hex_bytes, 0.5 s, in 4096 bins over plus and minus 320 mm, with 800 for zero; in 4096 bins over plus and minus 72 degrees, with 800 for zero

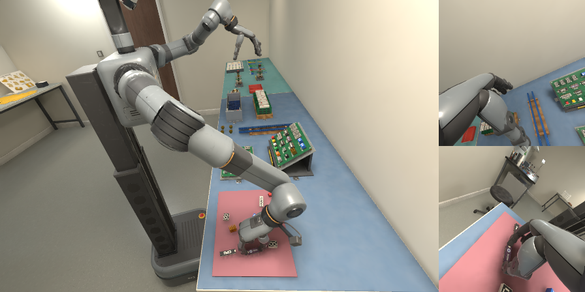R 28 638 345, 0 100 0, -100 0 2, 19, tips 16 22 124, 26 71 125, 6 44 72, -13 40 64. L 109 187 1021, 0 100 0, -98 0 -22, 96, tips 17 13 122, 29 -106 123, 6 -107 125, -18 -107 121. Base. Camera 1509, -7 56 83, 99 12 0

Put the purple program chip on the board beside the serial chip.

7E380379B7FF80281CF3C8008008008008008008008008008008077F6800800800800800800000800800800800800800800800800800800800800800800
